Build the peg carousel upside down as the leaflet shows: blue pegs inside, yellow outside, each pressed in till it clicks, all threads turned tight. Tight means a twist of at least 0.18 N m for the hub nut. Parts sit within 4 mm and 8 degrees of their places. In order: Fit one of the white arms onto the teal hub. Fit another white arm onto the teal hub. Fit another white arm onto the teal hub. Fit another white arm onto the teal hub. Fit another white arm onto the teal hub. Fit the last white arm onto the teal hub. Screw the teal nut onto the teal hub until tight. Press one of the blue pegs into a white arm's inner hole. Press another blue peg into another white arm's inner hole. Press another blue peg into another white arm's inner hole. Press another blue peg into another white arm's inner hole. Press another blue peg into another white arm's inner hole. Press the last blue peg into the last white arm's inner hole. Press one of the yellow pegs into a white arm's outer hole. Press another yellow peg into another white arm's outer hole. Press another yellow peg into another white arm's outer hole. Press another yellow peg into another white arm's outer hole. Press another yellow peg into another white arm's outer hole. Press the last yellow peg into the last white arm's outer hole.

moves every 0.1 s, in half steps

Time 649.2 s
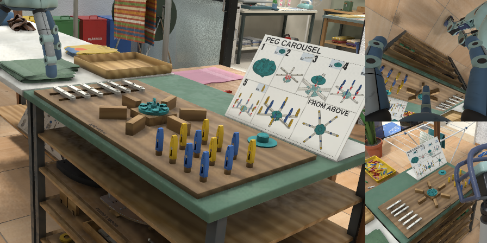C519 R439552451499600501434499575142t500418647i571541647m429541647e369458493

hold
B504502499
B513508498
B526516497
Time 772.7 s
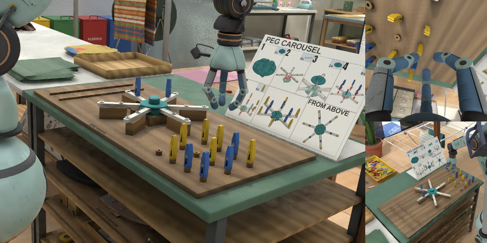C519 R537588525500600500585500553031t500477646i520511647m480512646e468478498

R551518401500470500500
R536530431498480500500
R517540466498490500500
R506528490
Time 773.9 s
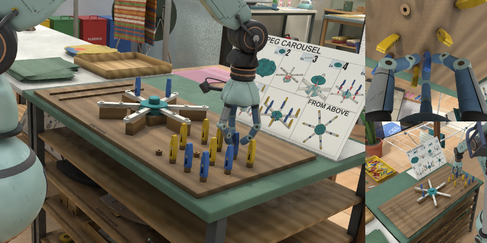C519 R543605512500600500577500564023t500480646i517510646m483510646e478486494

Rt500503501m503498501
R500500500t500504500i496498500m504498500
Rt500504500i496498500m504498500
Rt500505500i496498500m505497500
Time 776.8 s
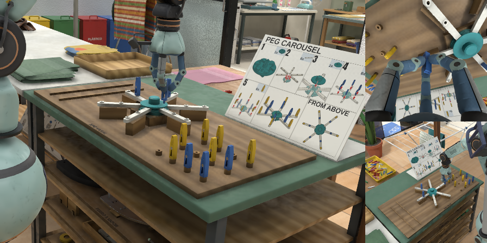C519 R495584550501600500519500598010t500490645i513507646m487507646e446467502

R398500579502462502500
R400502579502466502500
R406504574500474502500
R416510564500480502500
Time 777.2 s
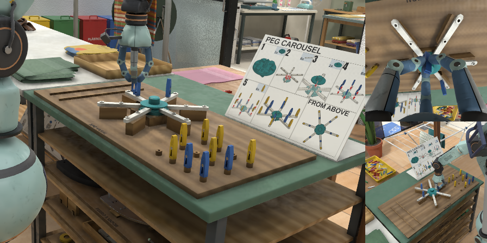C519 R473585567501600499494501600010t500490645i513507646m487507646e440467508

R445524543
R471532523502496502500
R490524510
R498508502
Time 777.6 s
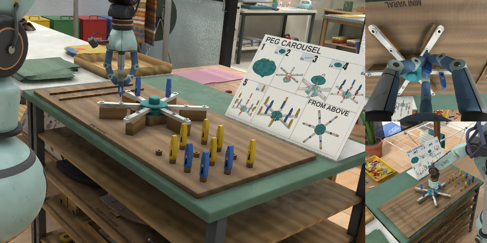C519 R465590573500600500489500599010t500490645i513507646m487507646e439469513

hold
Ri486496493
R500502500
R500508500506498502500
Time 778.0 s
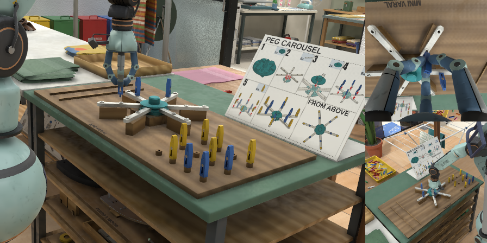C519 R465590573500600500489500599010t500490645i513507646m487507646e439469513

R502514498510496502500
R502512498508498500500m514496493
R500510500
R500508502
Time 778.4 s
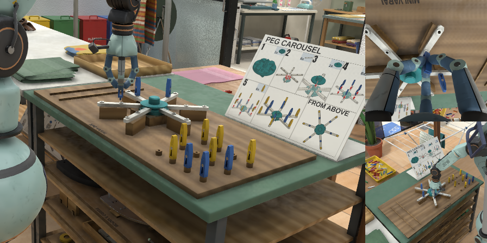C519 R466593573499600505487495599010t500490645i513507646m487507646e439469512

R502506502
R502506500
R502506500
R502506500
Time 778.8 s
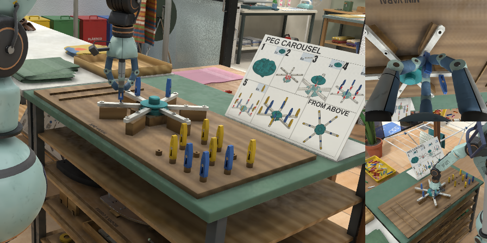C519 R466594573499600505487495599010t500490645i513507646m487507646e440470513

R500504502
R498504500
hold
hold
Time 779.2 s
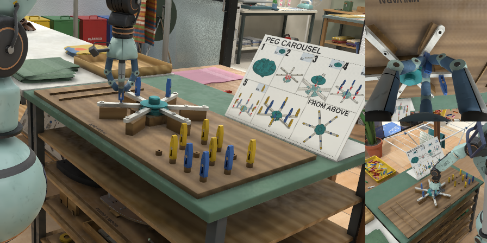C519 R466595573499600505488495599010t500490645i513507646m487507646e440470514

hold
R502506500500500502500t500510495i481493489m519493489
R502510500500500504500t500511494i479492487m521491487
R502512500i478492487
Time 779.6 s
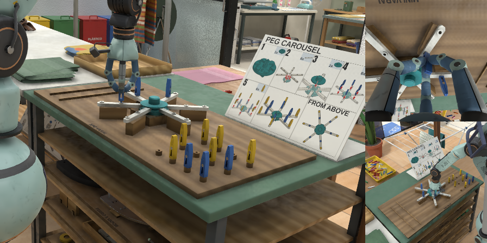C519 R466595573498600505488494599009t500491645i512507646m487507646e441470514

R502514500
R500516500i479492488m521492488
R500518500
hold
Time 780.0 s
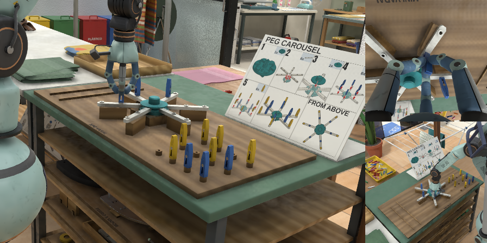C519 R466597573498600506488494599008t500492645i512507646m487507646e441471515

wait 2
R500504498
R500500498t500507496i484494491m516494491
R500500500t500503499i494498498m506498498
R500500500t500499500i501500500m499500500
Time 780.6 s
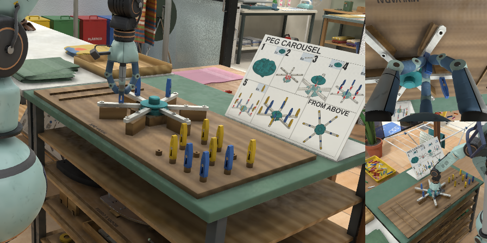C519 R466597573498600505488494599010t500491645i513507646m487507646e441471515

Rt500497500i502501500m498501500
Rt500495500i504502500m496502500
Rt500488501i508505500m493505500
Rm493505500
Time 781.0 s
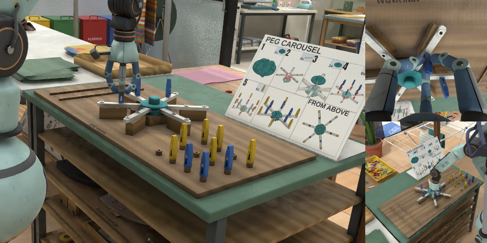C519 R466597573498600505488495599021t500485645i517509646m482510646e441471515

Ri503503500m497502500
Rt500497500
hold
R500494500
R500474500t500499501
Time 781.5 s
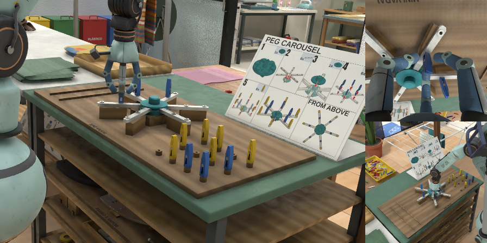C519 R466596573498600505488495599031t500477646i520512646m479512646e441471515

R502452494
R517440468500506500500
R536444437498514502500
R554468409498524502500
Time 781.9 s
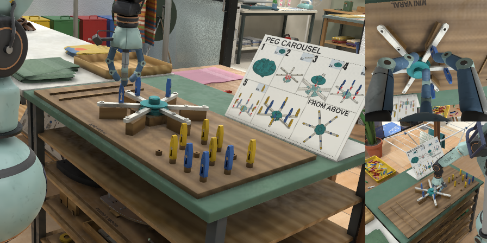C519 R470585566498600505493495600031t500476647i520512646m479512646e439465505

R563496392496534502500
R569508384496540500500
R569510382496544500500
R567508382494546500500
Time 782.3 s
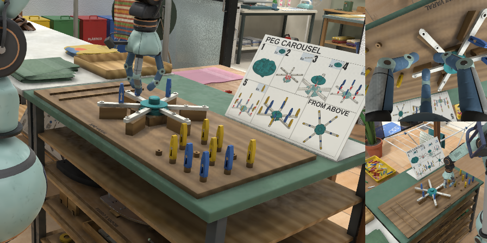C519 R484585542498600505521496598031t500476647i520512646m479512646e440462495

R567508384494546500500
R567510384494546500500
R569510382494548498500
R569508382496546498500
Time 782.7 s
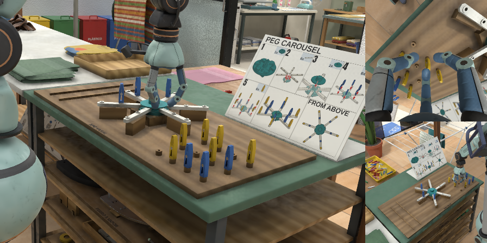C519 R498586517498600502553499585031t500476647i520512646m479512646e444462488

R569510382496542498500
R565514390496536498500
R559518404496530498500
R540532435496520498500
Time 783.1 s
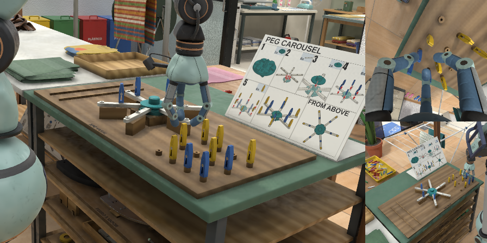C519 R512589493499600502574499567031t500476647i520512646m479512646e452464483

R521542467496512498500
R506530488
hold
hold
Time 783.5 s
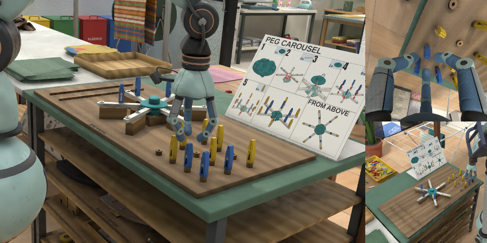C519 R514595489500600500578500563031t500476647i520512646m479512646e457466482

hold
R500522502
R500544502t500504500i497498501m503498501
R500550502t500504499i497498499m503499499
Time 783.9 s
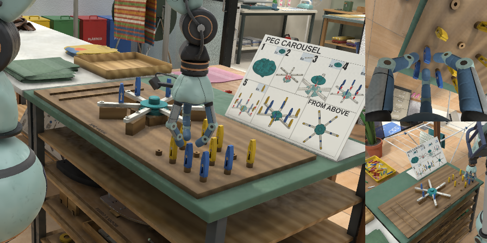C519 R514600489500600500577500563030t500477647i520512646m480511646e460468483

R500544500t500505499i497498500m503498500
R498526500t500505500i496497500m504498500
R500508500
Rt500504500i496498500m504498500
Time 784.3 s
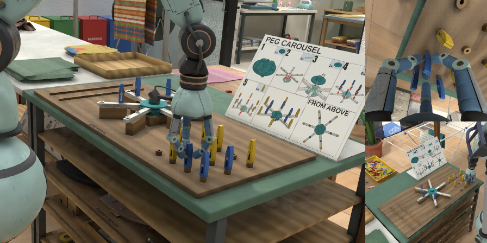C519 R514605489500600500577500563020t500483647i516509647m484509647e464471484

Rt500505500i496498500m504498500
Rt500505500i496498500m504498500
Rt500505500i500500499m500501500
Rt500505500m500501500
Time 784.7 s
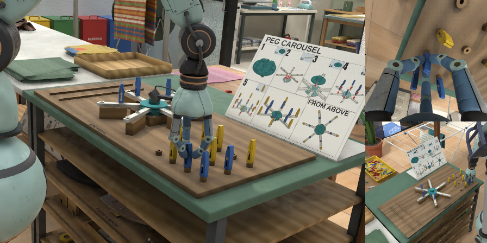C519 R514605489500600500577500563014t500488647i514508647m485508647e464471484

Rt500503498i494497497m506497497
Rt500504497i488494495m512492494
Rt500506495i485492493m516490491
Rt500507496m515493493
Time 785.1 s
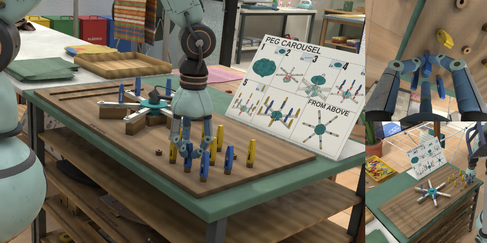C519 R514605489500600500577500563010t500490646i513506646m486506646e464471484

Ri487495494
Ri487496494m514495493
R500496500
R498476500
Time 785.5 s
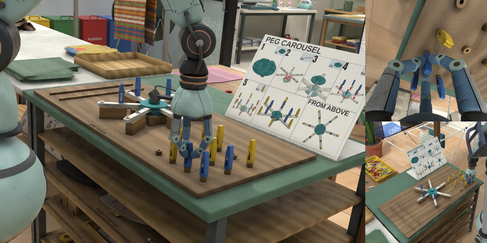C519 R514605489500600500577500563009t500490645i513506646m487506647e464471484

R498452502500498500500
R500420508500494500500
R499404522500488500500
R500426564500476500500
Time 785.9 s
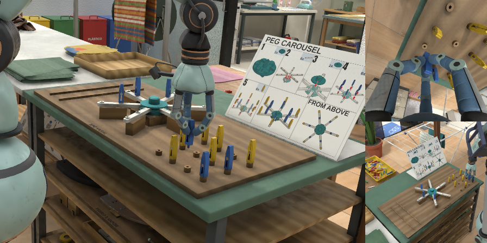C519 R514590491501600500574499567009t500490645i513506646m487506647e453464483

R499462608500466502500
R500486632500460502500i486497494m515495493
R500496638500454502500
R498500638500450500500
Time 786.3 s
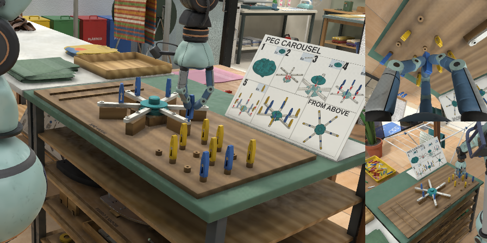C519 R514584517500600499552501585009t500491645i513507646m487507647e452466491

R498502638502450500500
R498502636502450500500
R498502636502450500500
R498502638502454500500t500506497i486496493m516495492
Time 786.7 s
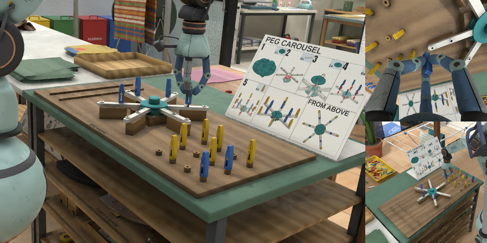C519 R514584546500600499517501599009t500491645i512507646m487507647e456472503

R498502634502460500500
R499504626502468500500
R499510614502474500500
R500524578
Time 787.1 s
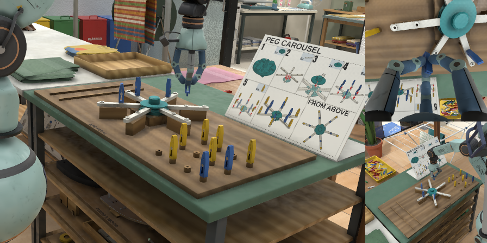C519 R514585573500600499492501600009t500491645i513507646m487507647e460483517

R501534540502496500500
R502524514
hold
Rt500505498
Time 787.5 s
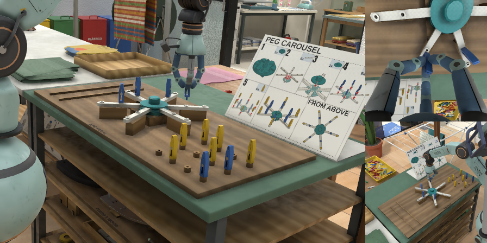C519 R514590579500600500490500599009t500491645i513507646m487507647e462487521

hold
R500502500502500500500
R498508496512498500500
R498514492520496503500
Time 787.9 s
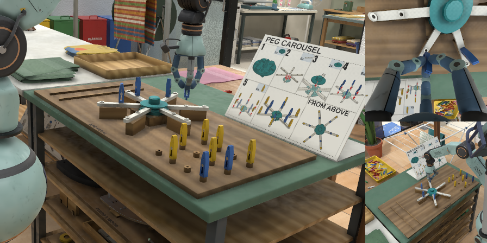C519 R514591579500600503489497599009t500491646i513507646m487507647e462486520

R500514494516496502500
R500512498
R500510500
R502506502t500504497i485497493m516495491
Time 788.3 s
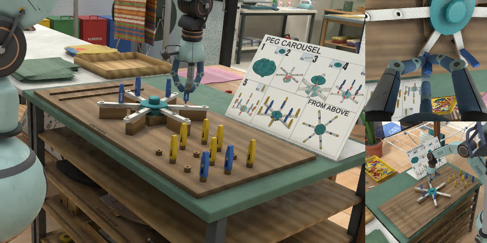C519 R514593578499599510488490599009t500491646i513507646m487507647e462485518

R502504500
R502504500t500504498
R500506500
R500506500
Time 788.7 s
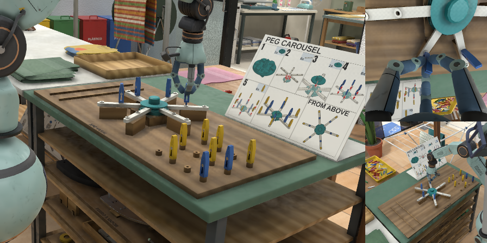C519 R514595578499599510488490599010t500491645i513507646m487507646e463486519

R500504500
hold
hold
R500506502496500502500t500509495i479494488m523493486
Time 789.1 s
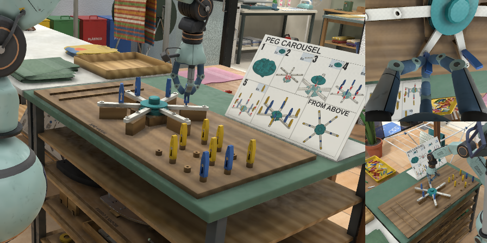C519 R514595578498600510488490599009t500491645i513507646m487507646e463486519

R502510502t500510494i477493487m525492485
R502512502496500502500
R500514500i477494488m524492486
R500518500
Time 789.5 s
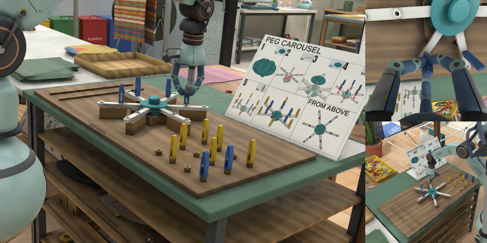C519 R514596579497600508488492599008t500492644i512507646m488507646e464488520

R500518500t500509496
Rt500508496
hold
hold
R500504500
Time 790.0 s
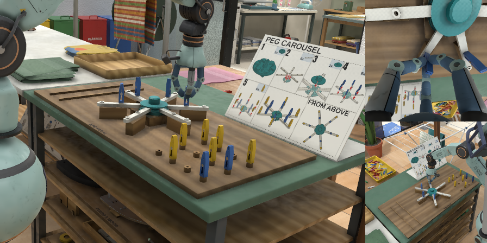C519 R514597579497600508488492599008t500492645i512507646m488507646e464489521

R500498500t500506497i483494491m518493490
R500498500t500502499i494498497m507498497
Rt500499500i501501500m499501500
Rt500497500i502502500m498502500
Rt500495500i504503500m496502500
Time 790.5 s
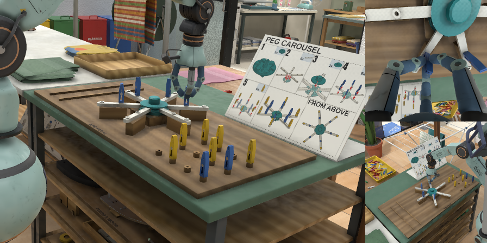C519 R514597578497600507488492599013t500490645i514508647m485508647e464488520

Rt500488501i508505500m492505500
Rt500489501i507504500
Rt500492501i503502500m497502500
hold
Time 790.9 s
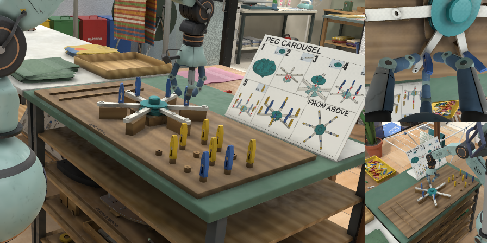C519 R514597579497600507488492599031t500478646i521512646m478512647e464488521

hold
Rt500499500
hold
R500494500
R500474500
R502454494500502500500
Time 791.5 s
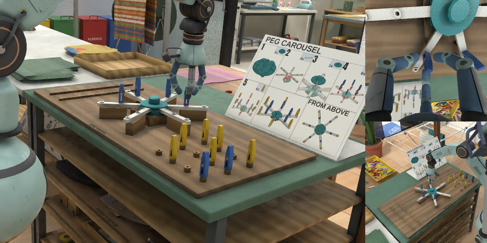C519 R514595579497600507488492599031t500477646i520512646m479512646e463487520

R509442470500506500500
R516440440500514502500
R524466409498524502500
R531494387496532502500
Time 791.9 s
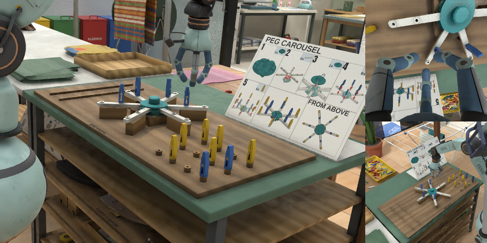C519 R517584566498600508499492600031t500477646i520512646m479512646e461479511

R533508377494538502500
R533508377494542502500
R533508375494546502500
R533508377494548500500
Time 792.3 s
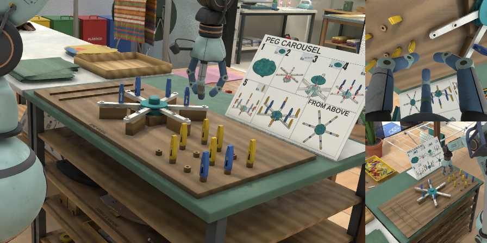C519 R525585539498600505530496595031t500477646i520512646m479512646e462474500

R533508377494548500500
R533508377496546500500
R533510377496544500500
R533510379494542500500
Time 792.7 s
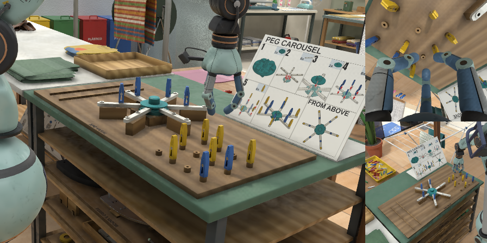C519 R532587512499600503561498579031t500477646i520512646m479512646e464473490

R531512387494534500500
R529518397496528500500
R518532432498520500500
R509538470498510498500
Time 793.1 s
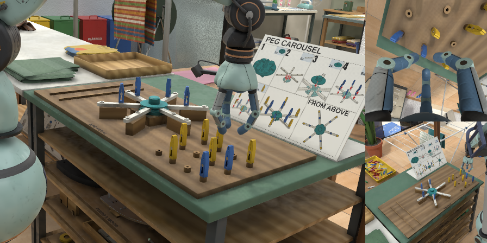C519 R537591491499600501576500564031t500477646i520512646m479512646e469474483

R502528492
hold
R500500500
hold
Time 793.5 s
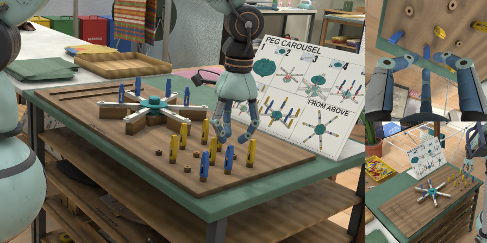C519 R537595490500600500577500563031t500477646i520512646m479512646e471476483

hold
hold
R500522502
R500544502t500504500i497498500m504498500
R502552500t500503499i496498499m504498499
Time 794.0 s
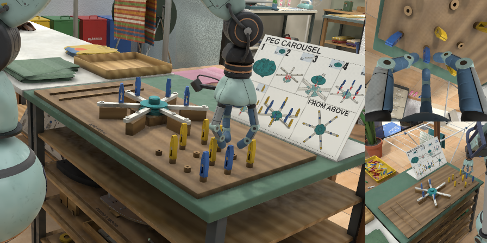C519 R537599490500600500577500564030t500477646i520512646m480512647e473478484

R502544500t500504500i497498500m503498500
R500526500t500504500i496498500m504498500
R498508500t500503501
Rt500504500i496498500m504498500
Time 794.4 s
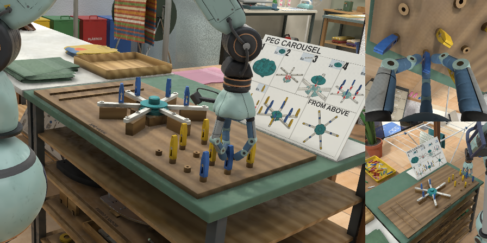C519 R538605490500600500577500564020t500482646i516509646m484509646e476480484

Rt500504500i496498500m504498500
Rt500505500i496498500m504497500
Rt500504500i501500500m499500500
Rt500505500
